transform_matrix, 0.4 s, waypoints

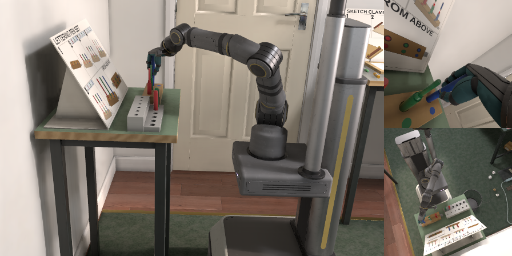R 488 -141 85, 16 -19 -97, 61 -76 24, 7, tips 11 30 104, 18 50 105, 4 49 105. Base. Camera 371 1404 472, -2 -93 -37, -100 1 4
matrix: 0.780 0.606 0.156 0.488 0.626 -0.757 -0.188 -0.141 0.004 0.244 -0.970 0.085; gripper: 0.007; thumb: 0.011 0.030 0.104; index: 0.018 0.050 0.105; middle: 0.004 0.049 0.105
base: 0.000 0.000 0.000

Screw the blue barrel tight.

matrix: 0.458 0.862 0.216 0.488 0.889 -0.444 -0.112 -0.141 -0.001 0.244 -0.970 0.094; gripper: 0.000; thumb: 0.014 0.041 0.100; index: 0.017 0.041 0.101; middle: 0.004 0.044 0.103
